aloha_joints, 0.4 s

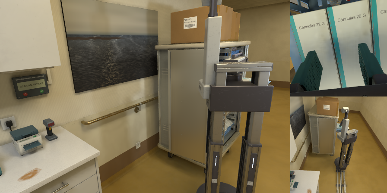R joints 28 23 52 21 -88 -84, 508 -164 308, 20 31 -93, 83 -56 0, 57. Torso joints 918. Base. Camera -1318 411 641, 95 16 -27, 15 -99 -4
[0.481, 0.023, 0.052, 0.375, -1.531, -1.459, 0.61, 0.918, 0.000, 0.000, 0.000]

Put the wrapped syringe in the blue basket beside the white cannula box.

[0.661, 0.022, 0.050, 0.438, -1.601, -1.625, 1.00, 0.918, 0.000, 0.000, 0.000]
